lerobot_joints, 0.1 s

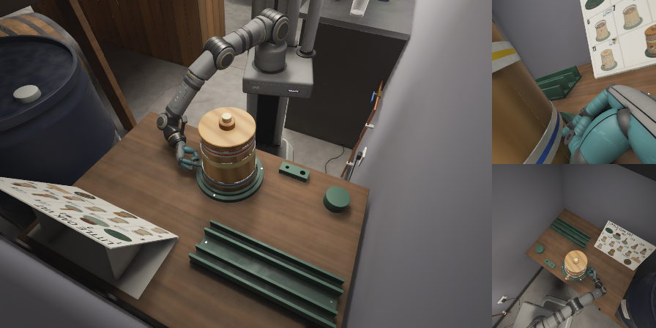R joints 40 86 -10 51 -86 -79 123, 558 -196 828, 21 93 -31, 98 -22 -1, 0, tips 18 37 67, 14 42 105, 5 37 62. Torso joints 575. Base. Camera 1113 24 1557, -62 -7 -78, -13 99 2
{"j1.pos": 39.7, "j2.pos": 86.2, "j3.pos": -9.6, "j4.pos": 51.4, "j5.pos": -85.9, "j6.pos": -79.0, "j7.pos": 123.2, "grip.pos": 0, "thumb_x.pos": 18.0, "thumb_y.pos": 37.2, "thumb_z.pos": 67.3, "index_x.pos": 14.1, "index_y.pos": 42.1, "index_z.pos": 105.2, "middle_x.pos": 4.8, "middle_y.pos": 37.0, "middle_z.pos": 62.1, "t1.pos": 574.7, "forward.pos": 0.0, "left.pos": 0.0, "turn_left.pos": 0.0}

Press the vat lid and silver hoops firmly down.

{"j1.pos": 39.3, "j2.pos": 84.9, "j3.pos": -9.5, "j4.pos": 52.9, "j5.pos": -85.8, "j6.pos": -79.1, "j7.pos": 122.9, "grip.pos": 0, "thumb_x.pos": 17.9, "thumb_y.pos": 37.1, "thumb_z.pos": 67.2, "index_x.pos": 14.3, "index_y.pos": 40.3, "index_z.pos": 104.9, "middle_x.pos": 4.8, "middle_y.pos": 37.0, "middle_z.pos": 62.0, "t1.pos": 575.0, "forward.pos": 0.0, "left.pos": -0.1, "turn_left.pos": 0.0}
